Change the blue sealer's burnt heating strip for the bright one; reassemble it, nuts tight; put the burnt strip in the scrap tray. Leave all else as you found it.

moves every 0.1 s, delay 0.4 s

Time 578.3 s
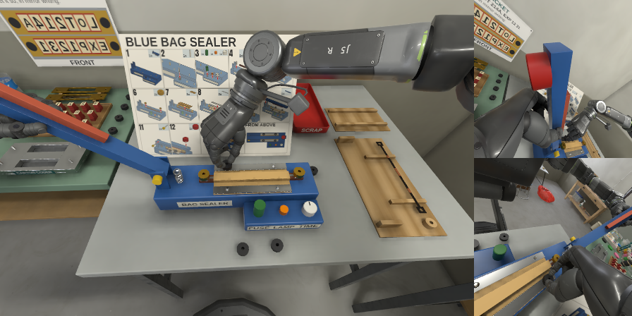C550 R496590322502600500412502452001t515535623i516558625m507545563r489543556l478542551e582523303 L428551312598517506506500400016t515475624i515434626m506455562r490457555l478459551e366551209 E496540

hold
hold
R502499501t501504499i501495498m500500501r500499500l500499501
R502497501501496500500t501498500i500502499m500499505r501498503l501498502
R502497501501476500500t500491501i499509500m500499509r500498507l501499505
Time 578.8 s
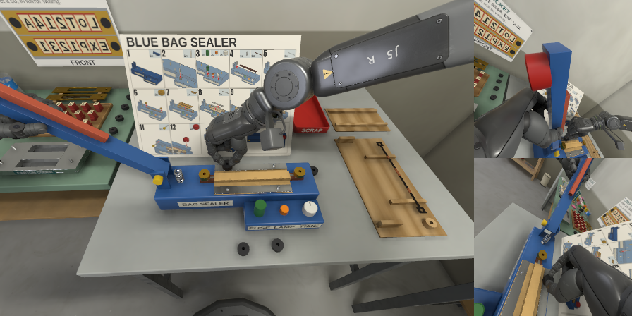C550 R496590322500600499402500518002t514535623i516557625m507545563r489543556l478542551e582503292 L428551312598517506506500400016t515475624i515434626m506455562r490457555l478459551e367551209 E496540

R502498501501453500500t500489502i499511501m500499506r500498508l501498505
R503499501500441500500i499510501r500499506
R501499501499438500500m499500502r500499503l500500502
R500499499499437500500r500500502l500500502
R500499498499438500500t500499500m500500502e447520518
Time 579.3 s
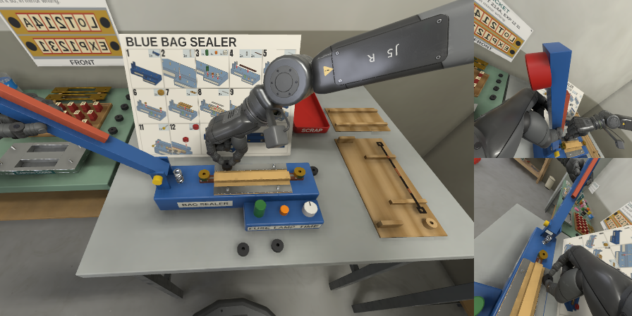C550 R496589323501600500400501495008t515530623i516563624m507544570r490541561l479540554e586515298 L428551312598517506506500400016t515475624i515434626m506455562r490457555l478459551e367551209 E496540

R501499498500438500500m500500502l500500502
R501499498500437500500m500500502
R500499499500437500500
R500499499500437499500i500499500l501499501e450500498
R500498499501438499500
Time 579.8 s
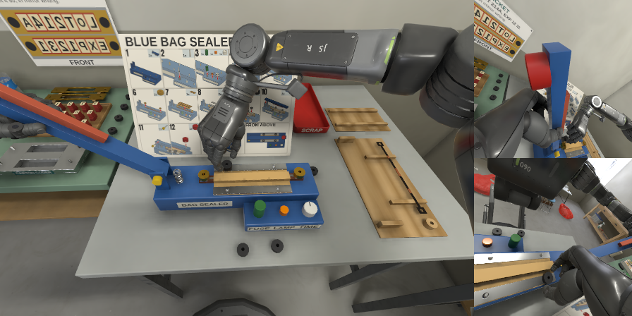C550 R496589323500600500450500413018t515524625i515570625m506544572r490540566l478539558e571530307 L428551311598517506506500400016t515475624i515434626m506455562r490457555l478459551e366551208 E496540

R501498499501438499500e469485492
R501499499501437499500
R502499499501437499500
R501499499500438500500e506492498
R500498499500437500500e510481496
